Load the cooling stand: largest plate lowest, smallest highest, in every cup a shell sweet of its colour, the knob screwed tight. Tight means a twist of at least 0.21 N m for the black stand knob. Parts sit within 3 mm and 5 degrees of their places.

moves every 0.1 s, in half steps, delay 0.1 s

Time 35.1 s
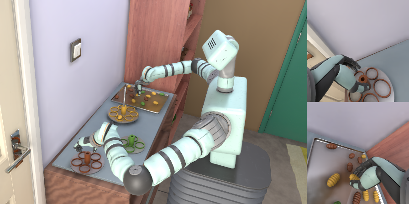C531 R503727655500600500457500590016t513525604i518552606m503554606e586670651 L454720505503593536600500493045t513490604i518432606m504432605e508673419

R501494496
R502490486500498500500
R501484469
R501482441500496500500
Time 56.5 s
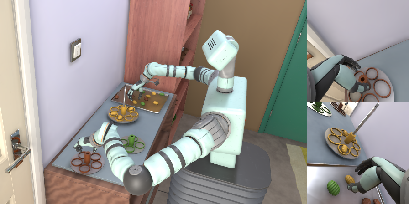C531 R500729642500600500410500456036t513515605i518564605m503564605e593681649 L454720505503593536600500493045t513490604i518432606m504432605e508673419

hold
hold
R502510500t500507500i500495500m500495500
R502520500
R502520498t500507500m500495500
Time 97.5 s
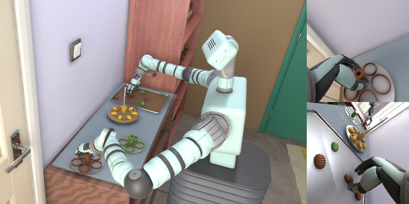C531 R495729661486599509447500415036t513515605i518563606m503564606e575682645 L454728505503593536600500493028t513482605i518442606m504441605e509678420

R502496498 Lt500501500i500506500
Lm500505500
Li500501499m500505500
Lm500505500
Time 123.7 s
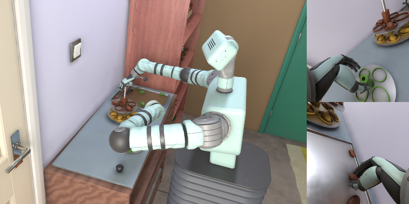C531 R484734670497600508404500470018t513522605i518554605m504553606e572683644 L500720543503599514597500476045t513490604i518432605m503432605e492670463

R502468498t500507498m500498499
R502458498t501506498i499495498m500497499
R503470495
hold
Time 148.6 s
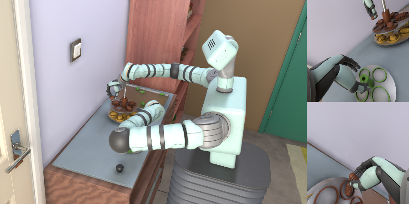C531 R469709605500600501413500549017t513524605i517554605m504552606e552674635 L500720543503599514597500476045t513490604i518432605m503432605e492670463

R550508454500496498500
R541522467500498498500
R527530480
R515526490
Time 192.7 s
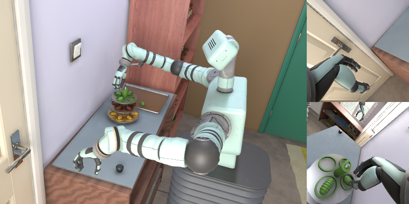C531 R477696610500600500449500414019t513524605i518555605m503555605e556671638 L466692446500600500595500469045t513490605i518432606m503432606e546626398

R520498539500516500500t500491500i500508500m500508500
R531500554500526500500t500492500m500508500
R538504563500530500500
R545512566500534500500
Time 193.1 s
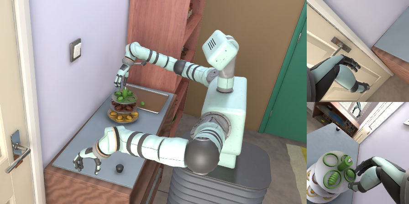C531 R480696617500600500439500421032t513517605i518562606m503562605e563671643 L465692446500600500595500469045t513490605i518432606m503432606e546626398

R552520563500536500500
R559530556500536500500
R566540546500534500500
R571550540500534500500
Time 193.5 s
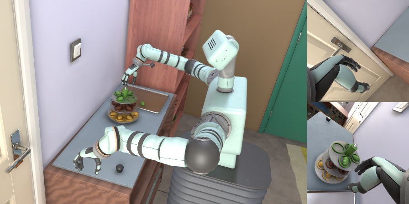C531 R493702632500600500419500442036t513515605i518563606m503564605e585672651 L466692446500600500595500469045t513490605i518432606m503432606e546626398

R572560533500534498500
R567570526500530498500
R556574522500524500500e564520498
R539568514500516500500
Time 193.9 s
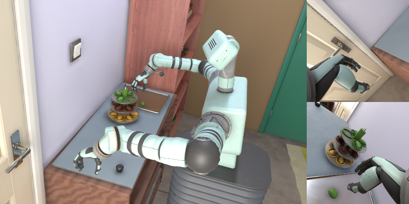C531 R506714638500600500408500461036t513515605i518563606m503564605e600672652 L466692446500600500595500469045t513490605i518432606m503432606e546626398

R521556507500508498500
R510538502
R504522499
hold
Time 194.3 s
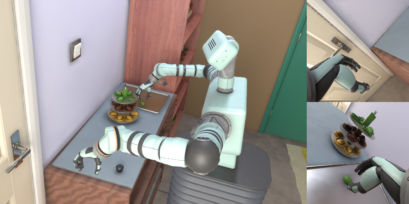C531 R512728641500600500405500468036t513515605i518563606m503564605e606678651 L466692446500600500595500469045t513490605i518432606m503432606e546626398

hold
R502496500
hold
R502500500t500505500i500497500m500497500
R502510500500502502500t500507500i500494500m500495500
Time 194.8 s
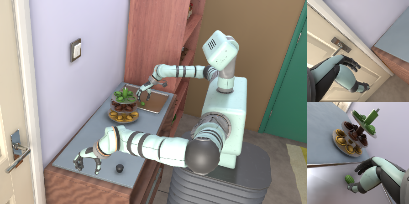C531 R512728641500600500405500468036t513515605i518563606m503564605e606678651 L466692446500600500595500469045t513490605i518432606m503432606e546626398

R500522500t500507500
R500522500t500506500i500494500m500495500
R502516498t500505500i500494500m500495500
R502508498t500505500i500494500m500495500
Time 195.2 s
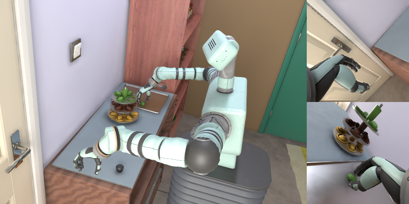C531 R512733641500600500405500469022t513523605i518556606m503558605e606681650 L466692446500600500595500469045t513490605i518432606m503432606e546626398

R502502500t500505500i500494500m500495500
Rt500500499i500499500m500495500
R502498500t500500499m500495500
R502494500t500506498i499494498m500499499
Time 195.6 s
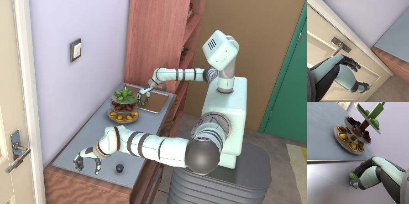C531 R512734640500600500405500469017t513524605i518554606m503553606e606681650 L466692446500600500595500469045t513490605i518432606m503432606e546626398

R502486500t501511498i499492498
R502470500i499493498
R502460500m500499499
R502470500t501508498m500497499
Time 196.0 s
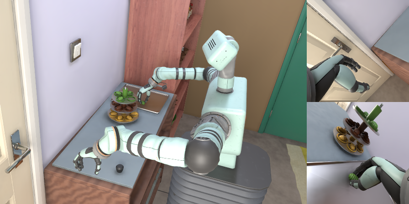C531 R512731640500600500405500469015t512526605i518552606m503554605e606679651 L466692446500600500595500469045t513490605i518432606m503432606e546626398

hold
hold
hold
hold
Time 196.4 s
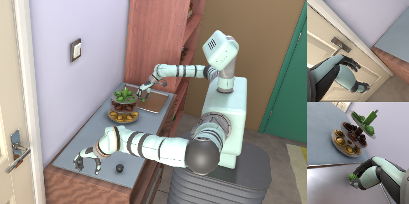C531 R512727641500600500405500469015t512525605i517552606m503553605e606677651 L466692446500600500595500469045t513490605i518432606m503432606e546626398

R501480496
R501462492500498500500
R495440479500490500500
R489424465500482500500
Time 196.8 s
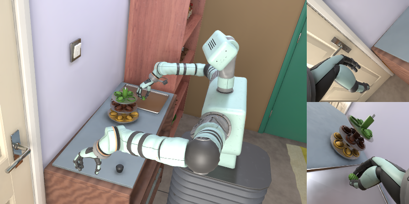C531 R511722639500600500405500468015t512525605i517552606m503553605e606675652 L466692446500600500595500469045t513490605i518432606m503432606e546626398

R484422448500474500500
R480424436500468500500
R477432431500466500500
R475440431500464500500
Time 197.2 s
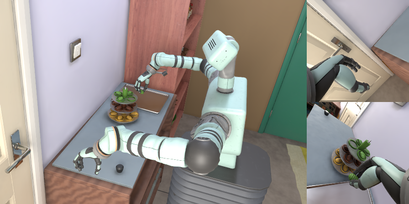C531 R506704625500600500416500446015t512525605i517552606m503553605e596669653 L466692446500600500595500470045t513490605i518432606m503432606e546626398

R475450431500464500500
R475458431498466500500
R476472437498470500500
R477484445500472500500
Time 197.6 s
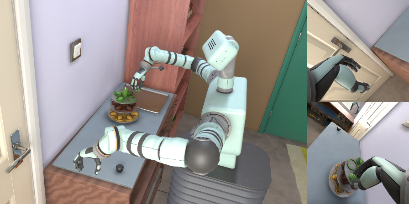C531 R501696612500600500430500428015t512525605i517552606m503553605e585669652 L466692446500600500595500470045t513490605i518432606m503432606e546626398

R478496451498474500500
R481508456498478500500
R487522466500482500500
R490532477500488502500
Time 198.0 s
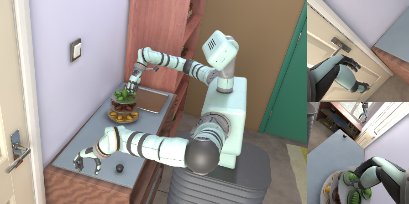C531 R496697602500600500445500417015t512525605i517552606m503553605e573671648 L466692446500600500595500470045t513490605i518432606m503432606e546626398

R496526488498494502500
R501516496
R502506500500500500500
hold
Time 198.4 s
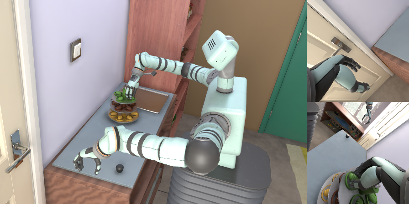C531 R495702599500600500449500414015t512525605i517552606m503553605e571676646 L466692446500600500595500469045t513490605i518432606m503432606e546626398

hold
Rt500506499i500495499m500499500
Rt500502500i500498500
Rt500499500i500501500m500501500
Rt500499500m500501500
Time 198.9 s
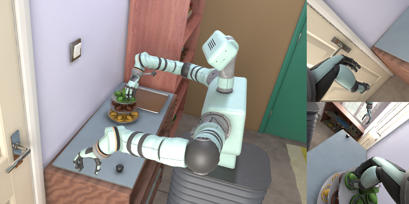C531 R495702599500600500448500414016t512524605i518553606m503554605e571675646 L466692446500600500595500469045t513490605i518432606m503432606e546626398

Rt500498500i500502500m500502500
Ri500502500m500502500
Rm500501500
Rm500499500
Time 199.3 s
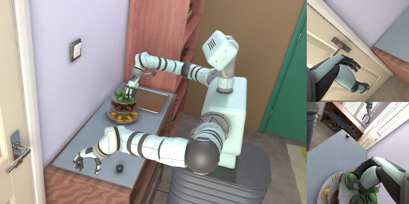C531 R495702599500600500448500414020t512523605i518555606m503556605e571675646 L466692446500600500595500469045t513490605i518432606m503432606e546626398

Rt501500500
R502494502t501501499i500500499
R502488502
R502478500
R504470499
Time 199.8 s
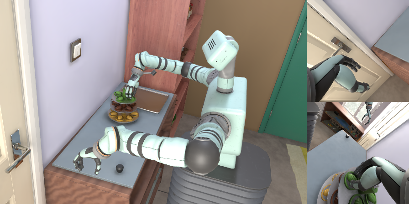C531 R495701600500600500448500414019t513524604i518555605m503554605e571675646 L466692446500600500595500469045t513490605i518432606m503432606e546626398

R504470499
R502476500
R502486502
hold
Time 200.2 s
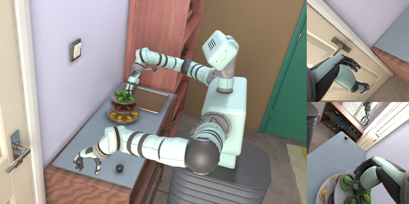C531 R495696599500600500448500414019t513524604i518555605m503554605e570672646 L466692446500600500595500469045t513490605i518432606m503432606e546626398

R502496500
hold
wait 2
R502498473500504500500t500494500i500506500m500507500e489510492
R504500445500510500500t500488500i500512500m500512500e480512487
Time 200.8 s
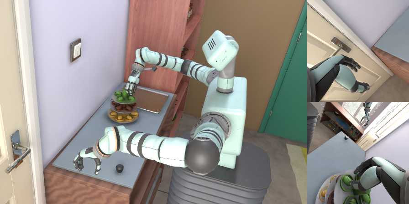C531 R495696599500600500448500415019t513524604i518555605m503555605e570671646 L466692446500600500595500469045t513490605i518432606m503432606e546626398

R504504418500518500500t500488500i500512500m501513500e473512484
R501510401500522500500e462512476
R500514393500522500500e450514467
R499514391500522500500m500501500e445516460
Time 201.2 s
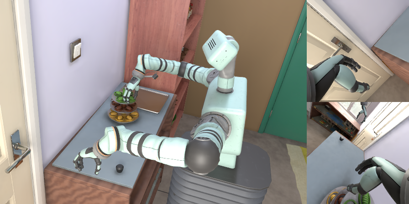C531 R494697580500600500437500422043t513512604i518567605m504568605e564674643 L466692446500600500595500470045t513490605i518432606m503432606e546626398

R498518393500522500500e440518453
R498518393500522500500e439518445
R498520393500522502500
R498520393500522502500
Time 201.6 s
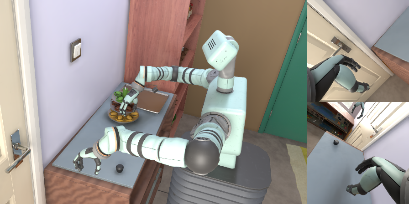C531 R493702556501600501425501434045t513511604i518568605m504568605e551677633 L465692446500600500595500470045t513490605i518432606m503432606e546626398

R498520395498522500500
R498520395498524500500
R498518395500524500500e449514405
R498518395500522502500
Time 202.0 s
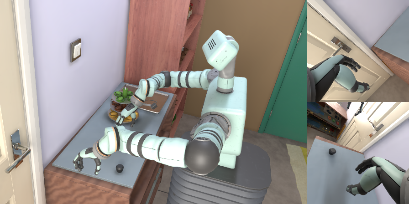C531 R492707529501600501413501450045t513511604i518568605m504568605e535680610 L466692446500600500595500470045t513490605i518432606m503432606e546626398

R498520393500522502500
R496522395500522500500
R497532399500522500500
R498544409498520500500
